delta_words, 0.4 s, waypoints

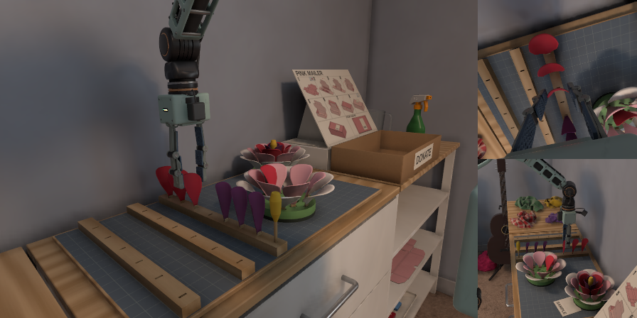R -118 205 674, 1 100 0, 71 0 71, 50. Base. Camera 1108, -1 25 97, 100 3 0

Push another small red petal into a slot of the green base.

R right 19 up 71 near 3 ccw 16 close 1 B500500500
